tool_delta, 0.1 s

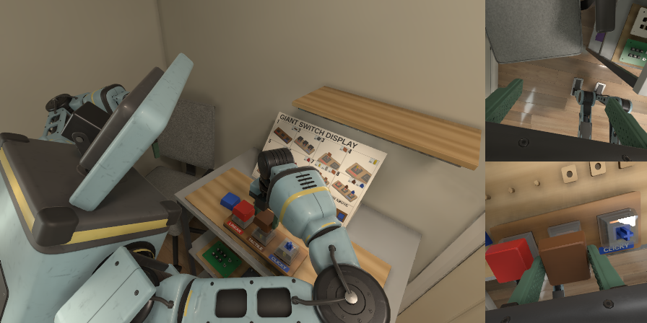R 96 538 434, 0 100 0, 73 0 -68, 55. L -362 536 772, 0 100 0, 74 0 -67, 110. Base. Camera 658, 3 60 80, 100 -5 0

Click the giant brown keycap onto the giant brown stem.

R499502511500500500489 L500500500 B500500500
